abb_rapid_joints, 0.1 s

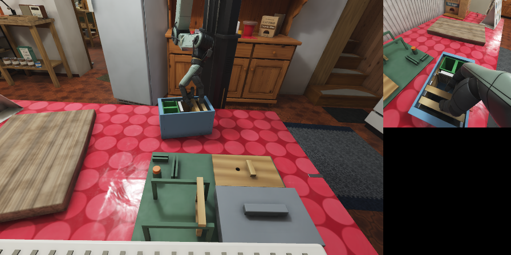R joints -80 -25 126 -22 -84 108, 199 297 141, -16 49 -85, 90 -28 -33, 15, tips 19 33 149, 20 81 150, 8 52 89, -14 48 80. Torso joints 764. Base. Camera 600 904 539, -43 -67 -60, -86 50 5
MoveAbsJ [-79.6,-24.8,126.4,-21.5,-83.6,108.0], vmax, fine, tool0;
g_MoveTo 14.5;
Set_thumb [19.4,32.8,148.6];
Set_index [20.4,80.6,150.1];
Set_middle [8.2,52.2,89.5];
Set_ring [-13.8,47.9,79.5];
Set_torso [764.2];
Set_base [0.0,0.0,0.0];

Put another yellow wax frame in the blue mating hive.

MoveAbsJ [-81.1,-24.6,128.2,-24.5,-85.8,108.0], vmax, fine, tool0;
g_MoveTo 14.2;
Set_thumb [19.3,32.9,148.6];
Set_index [20.3,80.0,149.9];
Set_middle [8.2,52.2,89.2];
Set_ring [-13.8,48.6,79.5];
